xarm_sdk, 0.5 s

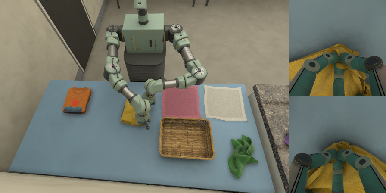R 603 17 838, 0 -7 -100, -6 -100 7, 0, tips 0 -11 145, 4 2 148, -5 3 148. L 469 36 838, 0 -19 -98, 9 98 -19, 2, tips 0 12 145, 6 -2 148, -9 -2 148. Base. Camera 968 128 1835, -49 -10 -87, -8 99 -7
right.set_servo_cartesian([602.6, 16.6, 837.7, 176.1, -0.2, -3.4])
right.set_gripper_position(0)
right.move_thumb(0.0, -11.1, 145.5)
right.move_index(4.2, 1.7, 147.6)
right.move_middle(-5.3, 3.2, 147.7)
left.set_servo_cartesian([468.6, 36.2, 837.8, -169.2, 1.1, 175.0])
left.set_gripper_position(11)
left.move_thumb(0.0, 11.6, 145.0)
left.move_index(5.8, -2.0, 147.7)
left.move_middle(-8.6, -2.2, 147.8)
base.move(0.0, 0.0, 0.0)

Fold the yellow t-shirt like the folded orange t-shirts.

right.set_servo_cartesian([601.5, -1.2, 833.1, 179.7, 0.4, -8.0])
right.set_gripper_position(287)
right.move_thumb(0.0, 18.7, 124.6)
right.move_index(-34.2, -20.0, 106.0)
right.move_middle(32.2, -19.1, 107.1)
left.set_servo_cartesian([470.2, 19.1, 833.6, -179.5, 0.0, 177.8])
left.set_gripper_position(268)
left.move_thumb(0.0, -16.8, 125.0)
left.move_index(-32.3, 18.9, 106.5)
left.move_middle(30.9, 18.2, 107.9)
base.move(0.0, -0.1, 0.0)
